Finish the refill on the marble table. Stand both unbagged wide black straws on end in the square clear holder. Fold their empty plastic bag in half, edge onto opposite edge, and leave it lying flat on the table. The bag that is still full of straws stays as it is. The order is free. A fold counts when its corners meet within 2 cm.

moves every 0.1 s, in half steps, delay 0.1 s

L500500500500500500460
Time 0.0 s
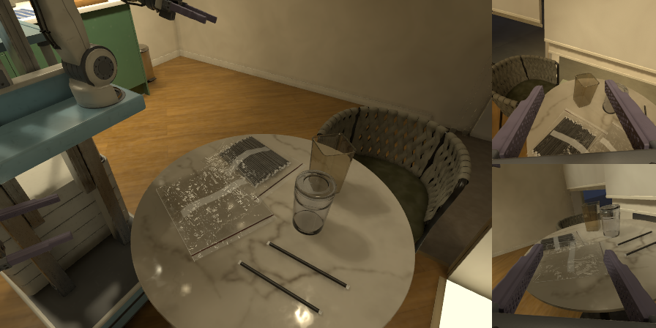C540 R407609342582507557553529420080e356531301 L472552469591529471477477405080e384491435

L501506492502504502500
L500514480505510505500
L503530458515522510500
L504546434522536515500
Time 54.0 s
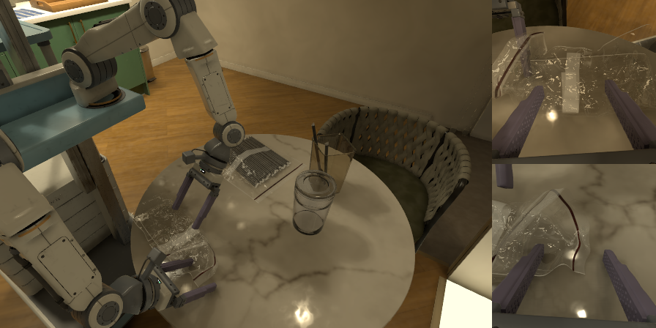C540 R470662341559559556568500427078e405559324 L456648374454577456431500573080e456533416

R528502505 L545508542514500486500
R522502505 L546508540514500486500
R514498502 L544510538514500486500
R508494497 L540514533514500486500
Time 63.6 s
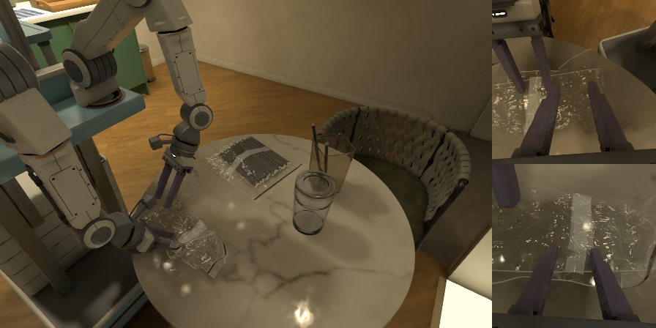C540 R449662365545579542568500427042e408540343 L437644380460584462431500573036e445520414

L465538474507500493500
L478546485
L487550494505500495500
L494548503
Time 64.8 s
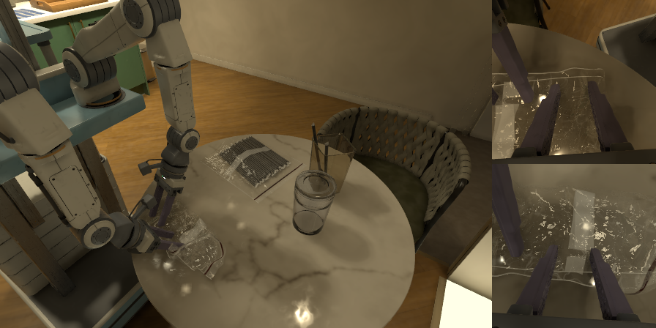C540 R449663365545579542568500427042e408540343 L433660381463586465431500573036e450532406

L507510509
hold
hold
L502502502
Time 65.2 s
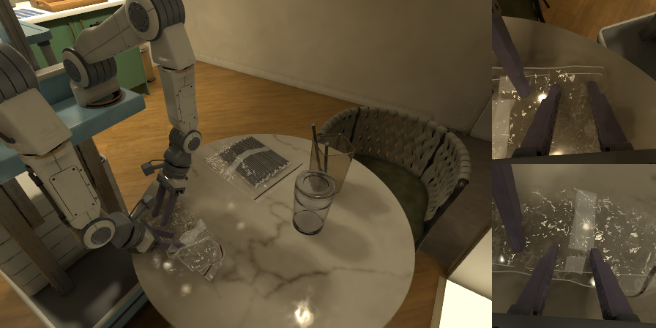C540 R449663365545579542568500427042e408540343 L434661382464587466431500573036e452533407

hold
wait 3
L500496500
L500488500
L506472501
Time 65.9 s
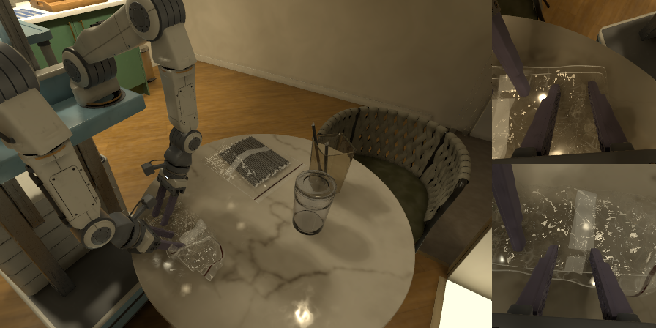C540 R449663365545579542568500427042e408540343 L434661382464587466431500573036e451533407

L514456502
L528438503
L540426503
L553424494
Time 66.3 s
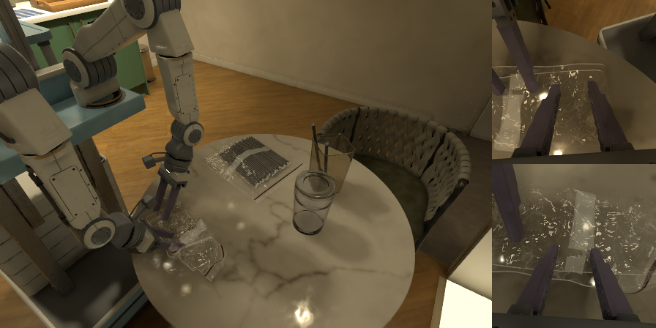C540 R449663365545579542568500427042e408540343 L437653382464587465431500573036e449526411

L567428482
L577438463
L585448448
L588458436
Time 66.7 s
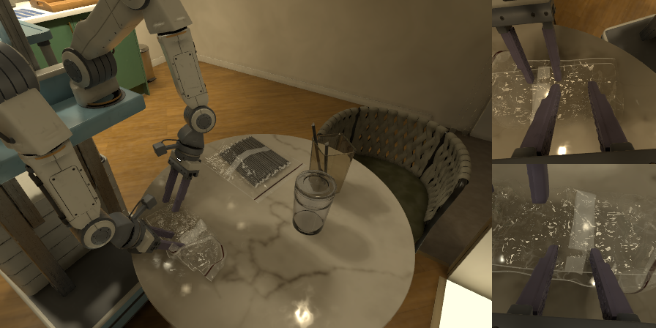C540 R449663365545579542568500427042e408540343 L448643378464587465431500573036e446520414

L585466430
L578476425
L570484420
L560490419
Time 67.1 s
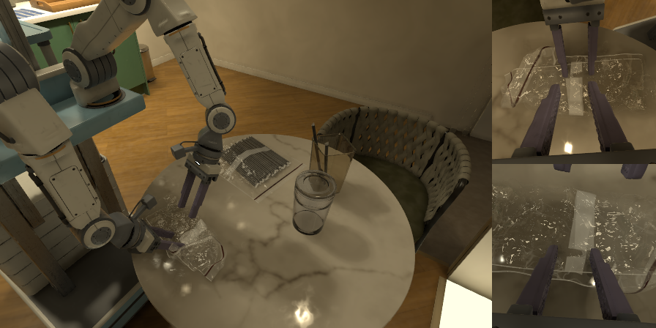C540 R449663365545579542568500427042e408540343 L460638367463587466431500573036e447524411

L552496422
L540498436
L528500451
L518500470
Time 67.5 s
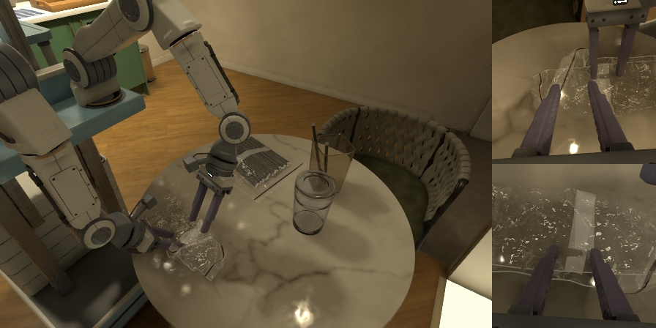C540 R449663365545579542568500427042e408540343 L467638356463587466432500573036e448530406

L510500485
hold
hold
hold
L501504492500500500486
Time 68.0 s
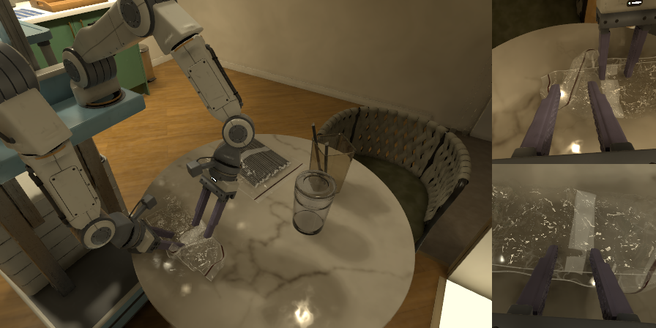C540 R449663365545579542568500427042e408540343 L469638354464587466431500573036e449531405

L500508482
L502516466
L503522456
L509530459
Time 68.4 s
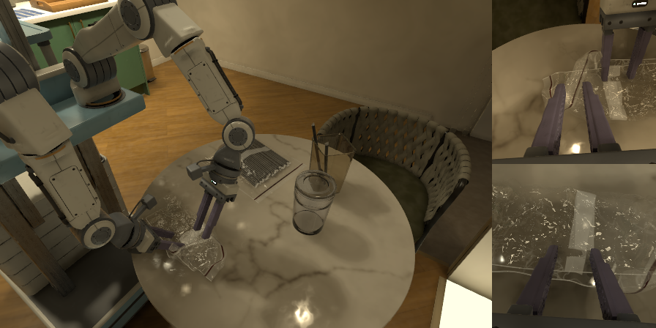C540 R449663365545579542568500427042e408540343 L469639351464587466431500573022e449534403

L514536469
L518540484
L523542497
L527538507
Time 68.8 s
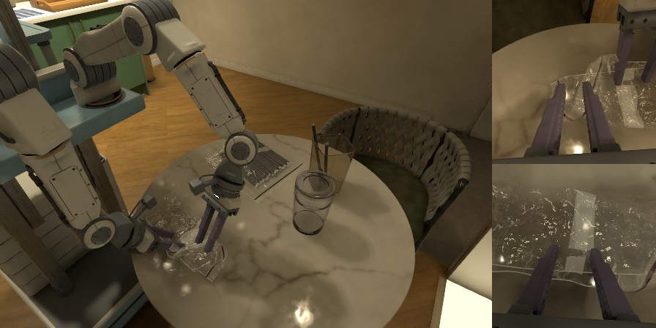C540 R449663365545579542568500427042e408540343 L471644347463587466432500573022e451540400

L531534514
L532532516
L532530518
L532530516
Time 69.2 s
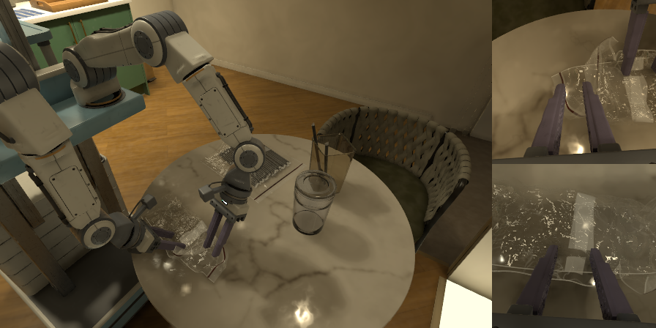C540 R449663365545579542568500427042e408540343 L475650348464587466431500573022e455546401

L530528516
L529528514
L527528513
L521528509
